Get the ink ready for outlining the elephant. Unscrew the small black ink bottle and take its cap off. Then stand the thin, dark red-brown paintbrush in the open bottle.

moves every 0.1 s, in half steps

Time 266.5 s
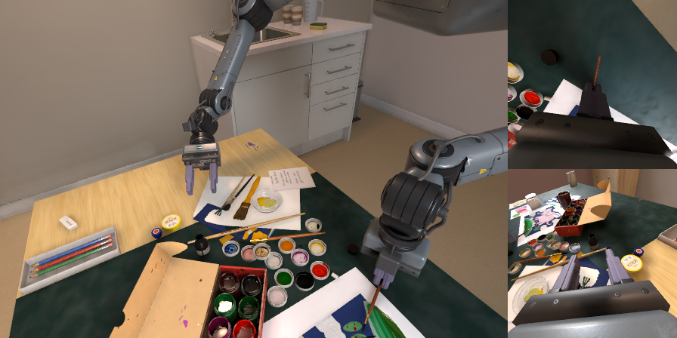C537 R459609380505539408400500494049e497523478 L553627327500600500581500441004e635550342

L495436497501498502500
L487422504502492506500
L465428509501476516500
L441444519502462527500
L426458525506454534500
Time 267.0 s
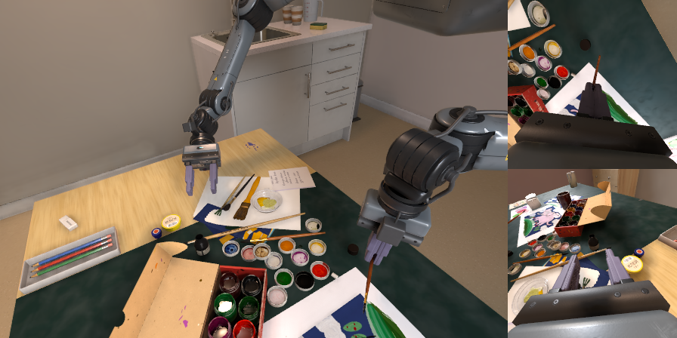C537 R459609379505539408400500494049e497523478 L546610328488599499589511456004e635549311

L421466523509452537500e515512636
L427472523511454536500e527492680
L436476518512460532500e519476655
L442474514513464529500
L438472515517462533500e500482567
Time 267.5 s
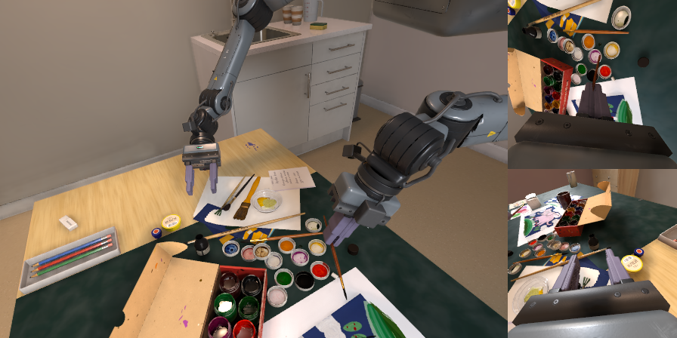C537 R459609379505539408400500494049e497523478 L525601334456590498590544501004e637548346

L421468523523456539500e496496520
L410464526531450545500e488508502
L405462526538450547500e484518488
L406460527544454547500e477522488
L406460527549458548500e470526493
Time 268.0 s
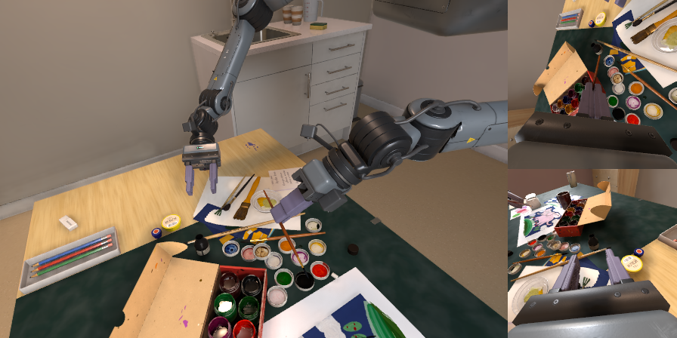C537 R459609379505539408400500494049e497523478 L500591341424565497553565555004e633551348

L408460527550460547500e462530493
L408460527552464546500e456530499
L410464526557470547500e450530501
L410472526559474548500e444532501
L413482523559480547500e436532503
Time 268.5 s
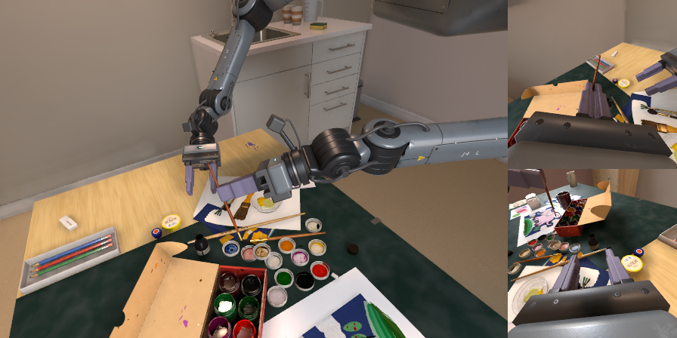C537 R459609379505539408400500495049e497523478 L477582347405531495509542591004e620560347

L417500524556486545500e431530501
L427514523552492540500e431526501
L447516517539496530500e443518505
L467512508524498517500
L487508504513500508500
